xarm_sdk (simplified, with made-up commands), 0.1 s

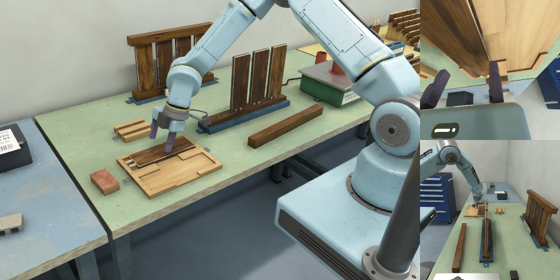R 514 286 50, 0 31 -95, -100 0 0, 72. Base. Camera -206 688 592, 67 -51 -53, -59 -81 2
arm.set_servo_cartesian([514.1, 286.4, 50.5, 179.9, 18.3, -89.8])
arm.set_gripper_position(850)
base.move(0.0, 0.0, 0.0)

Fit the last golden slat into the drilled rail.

arm.set_servo_cartesian([513.1, 287.0, 49.4, 179.8, 19.8, -89.8])
base.move(0.0, -0.1, 0.0)
